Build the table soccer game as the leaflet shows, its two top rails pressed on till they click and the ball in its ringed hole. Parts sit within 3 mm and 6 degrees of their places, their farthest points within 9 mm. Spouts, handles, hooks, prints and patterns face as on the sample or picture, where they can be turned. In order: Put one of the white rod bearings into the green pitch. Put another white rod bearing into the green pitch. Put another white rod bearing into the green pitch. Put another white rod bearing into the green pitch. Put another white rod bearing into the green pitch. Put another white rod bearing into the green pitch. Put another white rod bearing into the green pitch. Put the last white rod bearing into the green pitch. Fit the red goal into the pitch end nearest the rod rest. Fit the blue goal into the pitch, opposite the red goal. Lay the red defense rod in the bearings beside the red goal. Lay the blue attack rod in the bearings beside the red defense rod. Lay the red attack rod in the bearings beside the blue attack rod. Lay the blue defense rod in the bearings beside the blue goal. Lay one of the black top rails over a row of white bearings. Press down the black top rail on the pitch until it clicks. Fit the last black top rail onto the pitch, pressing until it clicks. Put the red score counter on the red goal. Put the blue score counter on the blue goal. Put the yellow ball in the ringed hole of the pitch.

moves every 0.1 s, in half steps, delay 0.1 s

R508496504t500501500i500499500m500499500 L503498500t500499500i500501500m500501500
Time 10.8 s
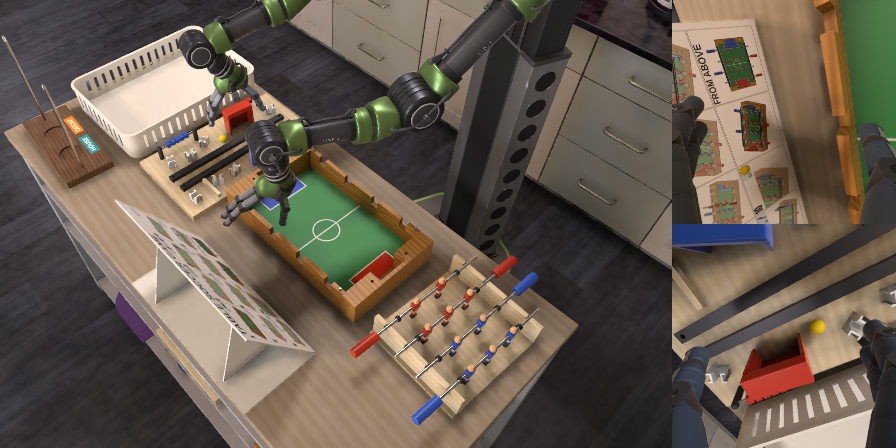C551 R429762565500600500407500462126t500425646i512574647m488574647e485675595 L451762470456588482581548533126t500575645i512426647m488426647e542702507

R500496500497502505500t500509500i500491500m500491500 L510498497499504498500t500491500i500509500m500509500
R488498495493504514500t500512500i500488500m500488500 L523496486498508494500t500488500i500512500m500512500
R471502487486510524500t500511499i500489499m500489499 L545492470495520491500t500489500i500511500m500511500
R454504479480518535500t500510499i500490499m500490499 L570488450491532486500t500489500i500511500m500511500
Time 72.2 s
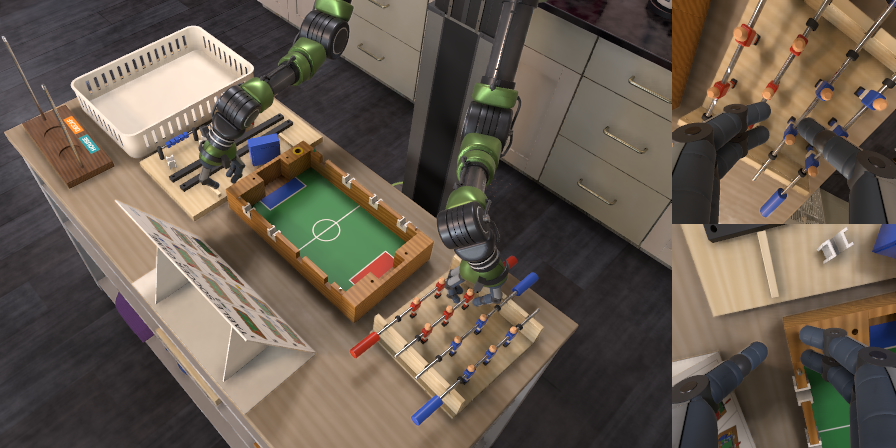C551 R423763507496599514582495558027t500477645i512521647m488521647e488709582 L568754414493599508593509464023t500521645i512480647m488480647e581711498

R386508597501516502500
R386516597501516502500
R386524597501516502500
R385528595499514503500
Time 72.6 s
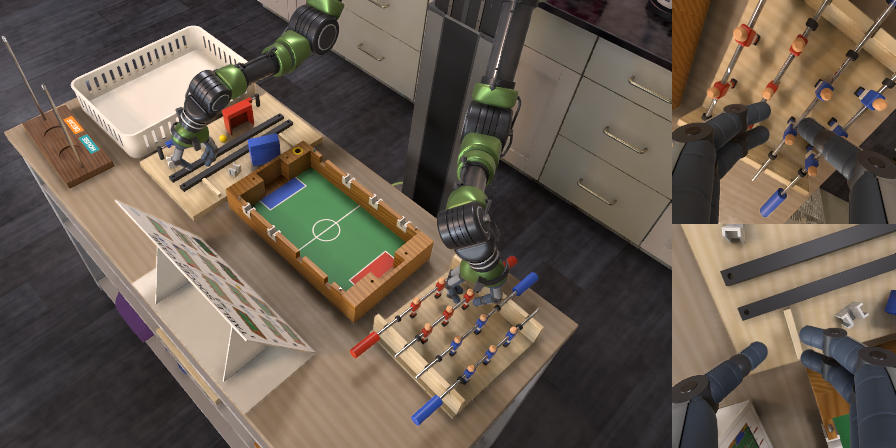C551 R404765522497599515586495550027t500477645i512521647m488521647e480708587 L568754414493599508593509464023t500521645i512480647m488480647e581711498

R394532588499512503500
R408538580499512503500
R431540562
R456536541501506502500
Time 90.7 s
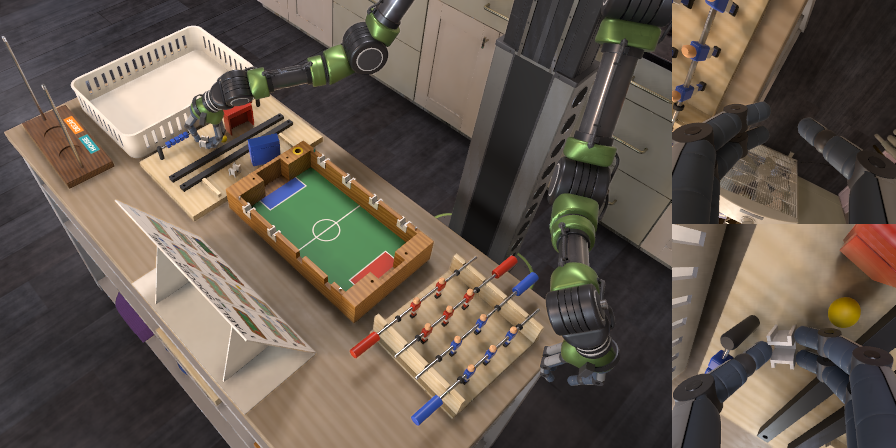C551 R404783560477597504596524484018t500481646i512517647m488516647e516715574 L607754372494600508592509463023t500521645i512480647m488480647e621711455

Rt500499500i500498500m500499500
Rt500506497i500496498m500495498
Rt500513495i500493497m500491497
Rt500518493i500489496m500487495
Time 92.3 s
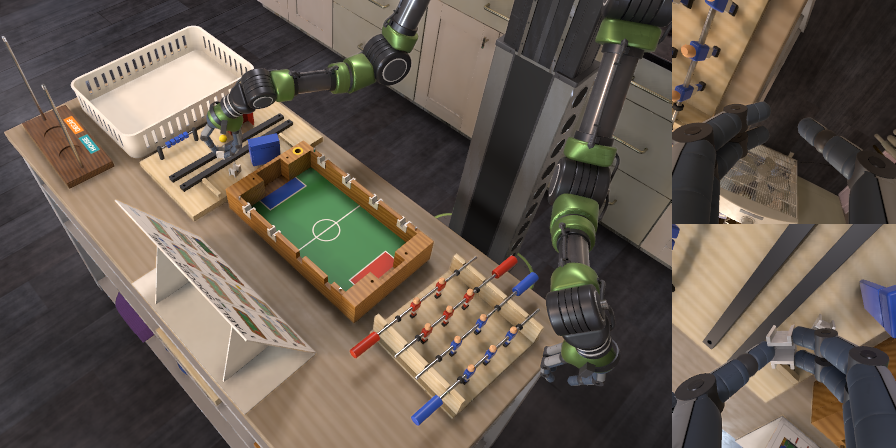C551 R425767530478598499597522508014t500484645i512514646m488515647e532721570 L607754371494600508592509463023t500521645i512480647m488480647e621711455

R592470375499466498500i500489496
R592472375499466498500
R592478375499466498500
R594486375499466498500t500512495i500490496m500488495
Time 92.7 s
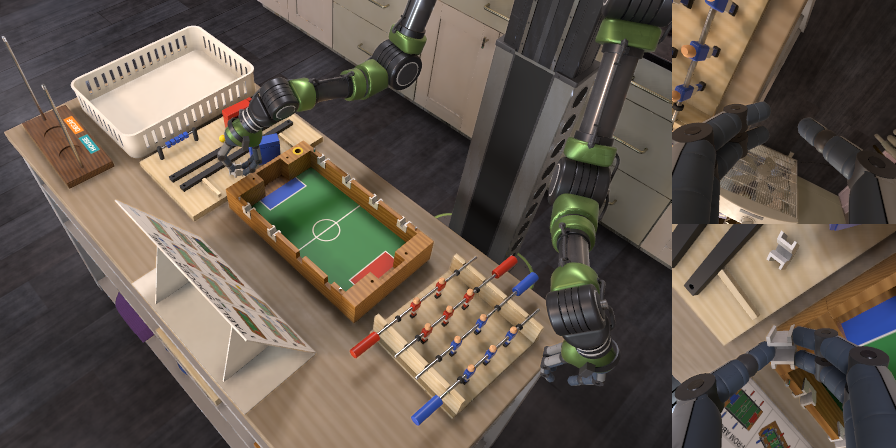C551 R440763509479598495594521527014t500484644i512515646m488515647e538722567 L607754371494600508592509463023t500521645i512480647m488480647e621711455

R596492374497464499500t500510497i500491497m500489496
R595496372498464501500t500512495i500490496m500488495
R593498373498464501500t500509497i500492497m500490496
R593498373498466501500
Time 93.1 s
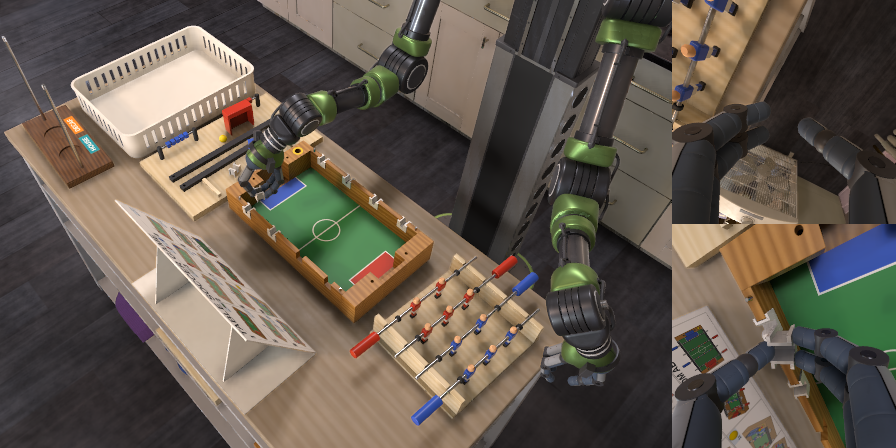C551 R455762488481598491587522545014t500484645i512515646m488515647e541722563 L607754371494600508592509463023t500521645i512480647m488480647e621711455

R593498373498466501500t500510496
R593498373496466501500t500509497
R589502380496468501500t500510496
R581510394498472501500t500509497
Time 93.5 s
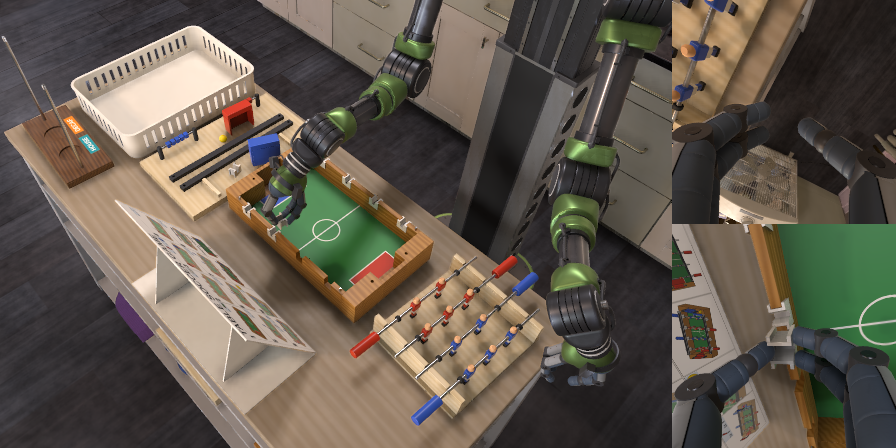C551 R470762467482597486577523560014t500483645i512515646m488515647e542720556 L607754371494600508592509463023t500521645i512480647m488480647e621711455

R563518416498478501500
R541524446498486501500
R522522472t500510496
Rt500510497m500491497
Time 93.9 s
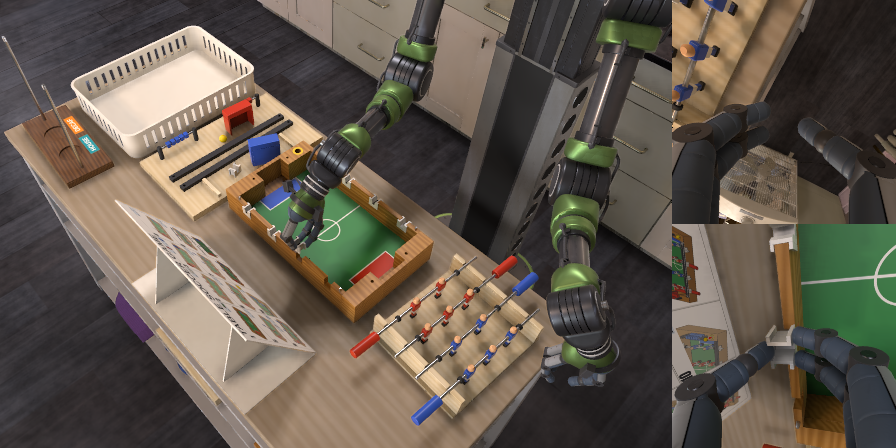C551 R478766455483597484570523567014t500483645i512515646m488515646e543719552 L608754371493599508592509463023t500521645i512480647m488480647e621711455

hold
hold
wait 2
R501500504501502496500
R499502504502502493500
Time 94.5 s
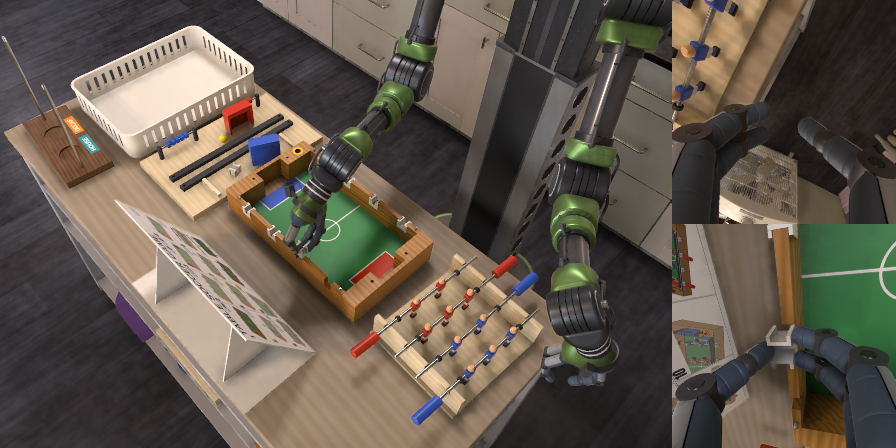C551 R479766455483597484570523567014t500483645i512515646m488515647e543719551 L608754371493599508592509463023t500521645i512480647m488480647e621711455

R499506504
R499510504
R499512503
R501512502500502500500
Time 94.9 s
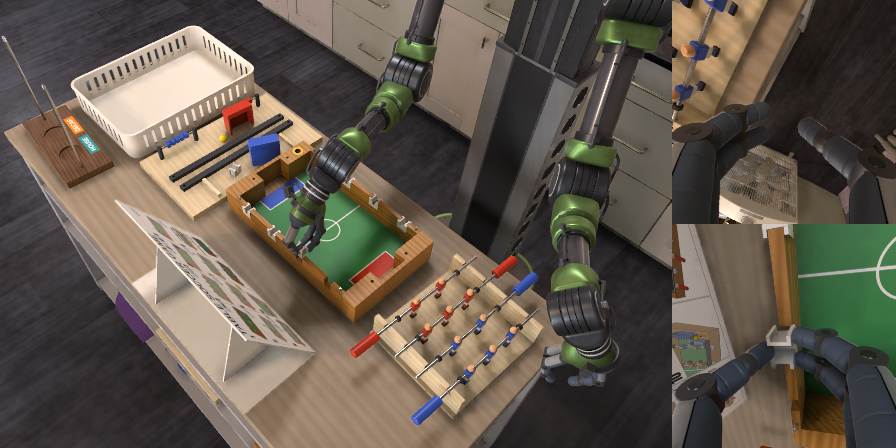C551 R479768455486598485571521567014t500483645i512515646m488515647e542718551 L607754371493599508592509463023t500521645i512480647m488480647e621711455

R501512502
R501512504
R499512503
R499514504
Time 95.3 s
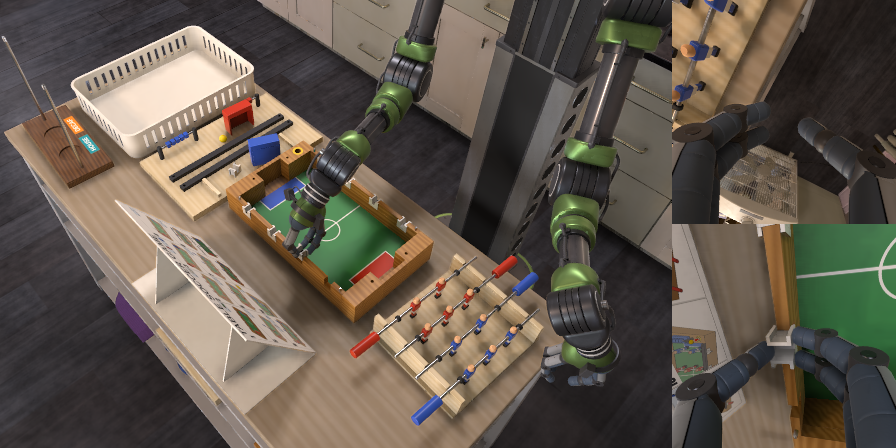C551 R479770455486598485572521566014t500483645i512515646m488515647e542718551 L608754371493599508592509463023t500521645i512480647m488480647e621711455

R499514504
R501514504
R501514502
R501514502
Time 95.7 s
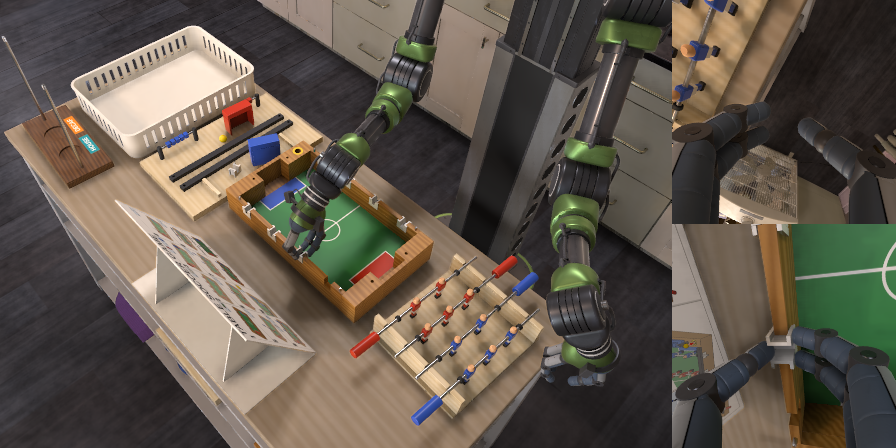C551 R479773455485598485572521566014t500483645i512515646m488515647e542718551 L607754371493599508592509463023t500521645i512480647m488480647e621711455

R501514502
R501510504
hold
hold
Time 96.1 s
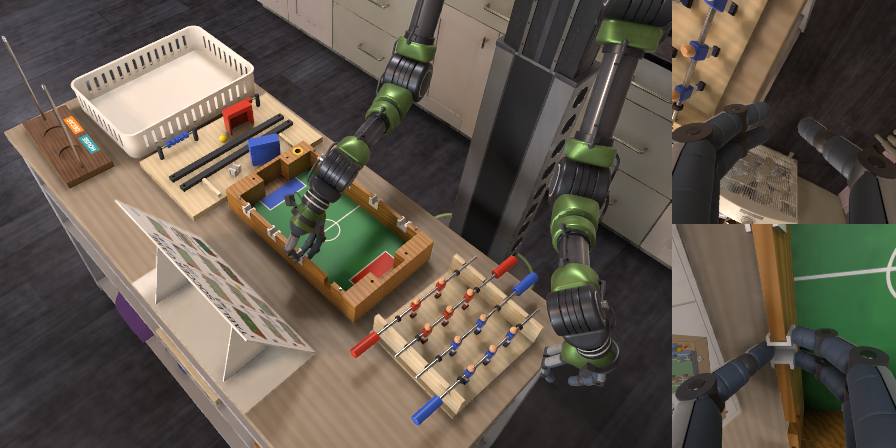C551 R479775455485598485572521566014t500483645i512515646m488515647e542718551 L608754371493599508592509463023t500521645i512480647m488480647e621711455

hold
R501500502t500507497i500494498m500493497
Rt500502499i500498499m500498499
Rt500499500i500501500m500501500
Rt500498500i500502500m500502500
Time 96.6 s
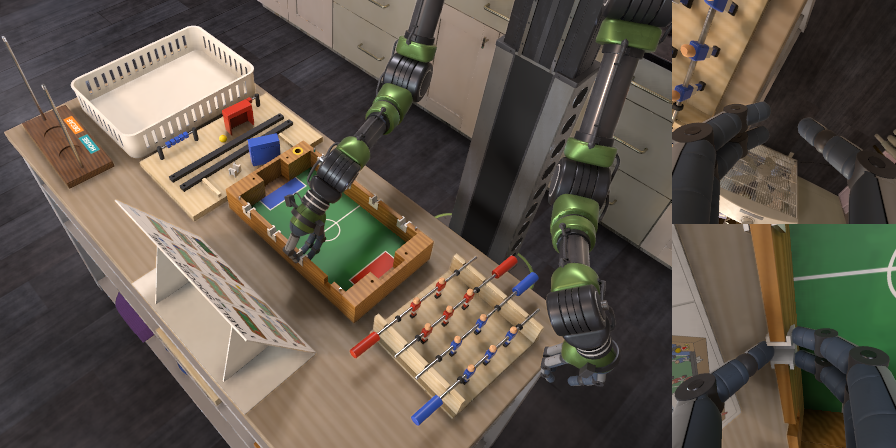C551 R479775455485598485572521566017t500482645i512516646m488516647e542718550 L608754371493599508592509463023t500521645i512480647m488480647e621711455

Rt500497500i500503500m500503500
Rt500496500i500504500m500504500
hold
Ri500503500m500503500
R499496504i500502500
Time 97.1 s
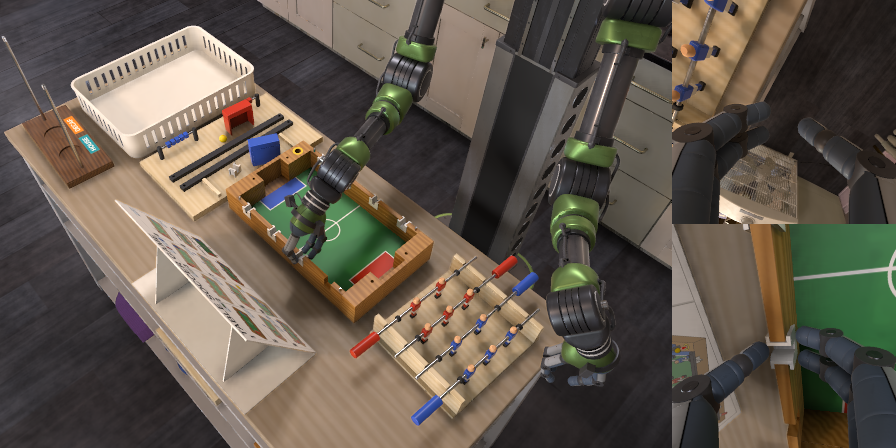C551 R479775455485598485572521566025t500478645i512520646m488520647e542718550 L607754371493599508592509463023t500521645i512480647m488480647e621711455

R499488504i500502500
R499478504
R496460508499502498500
R491448518499506498500
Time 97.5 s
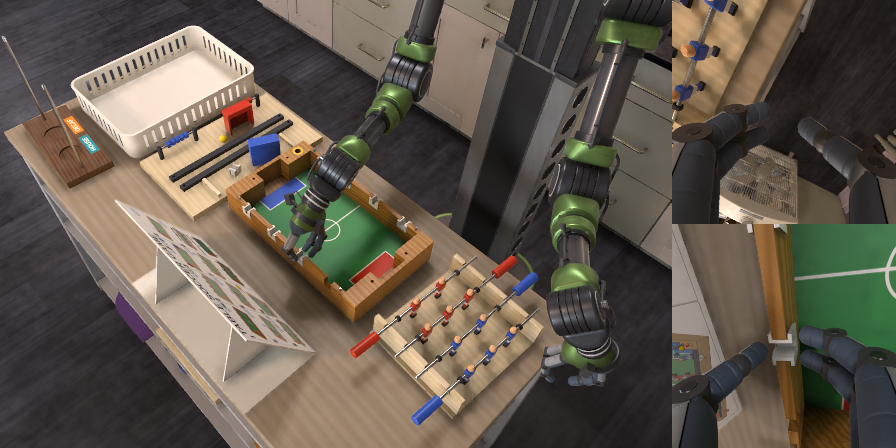C551 R479772455486598485572521566027t500477645i512521646m488521647e542718551 L608754371493599508592509463023t500521645i512480647m488480647e621711455

R475446540501514496500
R459458566499526492500
R440474593501538489500
R428486614500546487500
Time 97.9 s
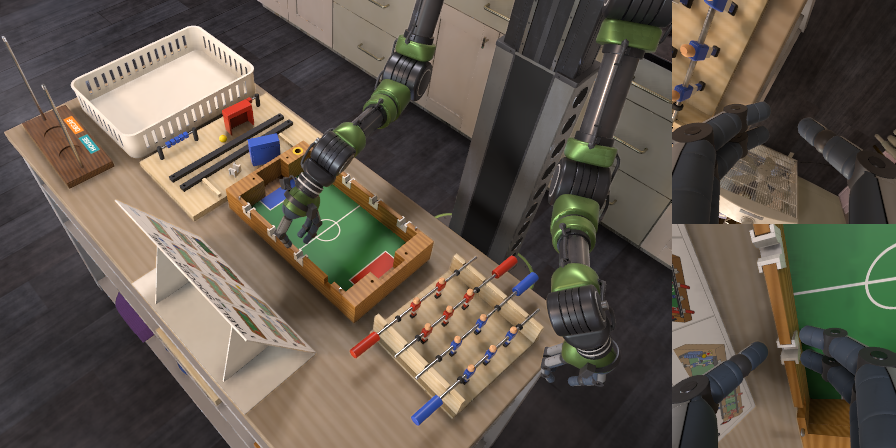C551 R473765464488598487580518557027t500477645i512522646m488521647e541719554 L608754371493599508592509463023t500521645i512480647m488480647e621711455

R421494625500552487500
R418498630501554485500
R418500630501556485500
R416498630502556487500
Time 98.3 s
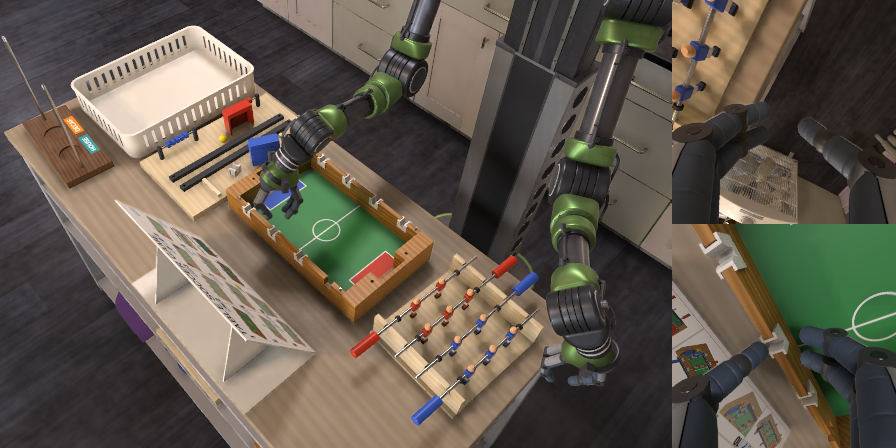C551 R460765484492599490595511531027t500477645i512522646m488521647e539720559 L607754371493599508592509463023t500521645i512480647m488480647e621711455

R418498630504556488500
R418498630504558488500
R418498630504558488500
R418502630505558490500
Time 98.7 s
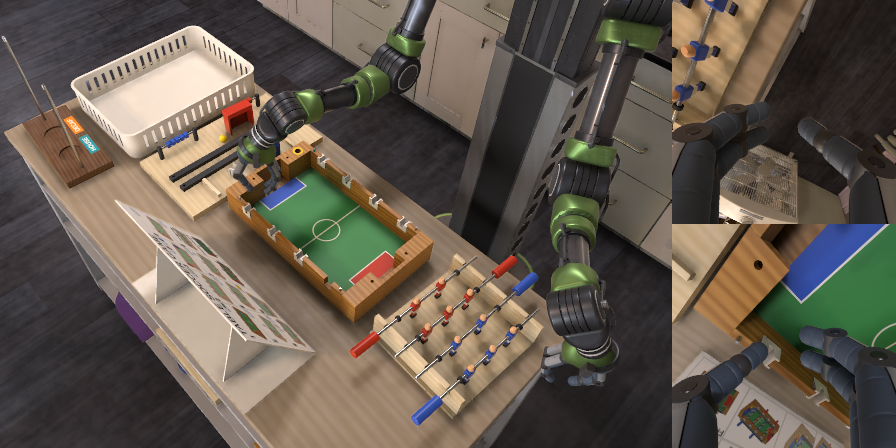C551 R445765507497600493600502495027t500477645i512522646m488521647e533720562 L607754371493599508592509463023t500521645i512480647m488480647e621711455

R418508630507556489500
R421518625508554491500
R431532611508548491500
R442544593506540494500
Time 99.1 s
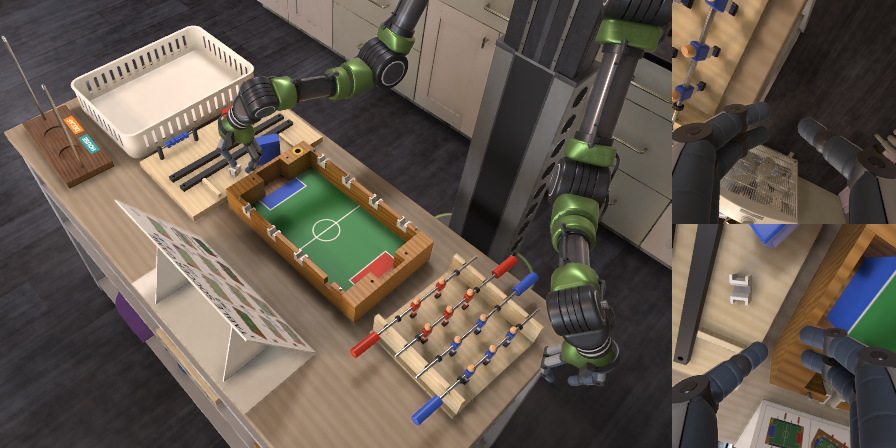C551 R434767524501600497595498469027t500477645i512522646m488521647e525717564 L607754371493599508592509463023t500521645i512480647m488480647e621711455

R460548566505528496500
R477540539502518499500
R491526518
hold
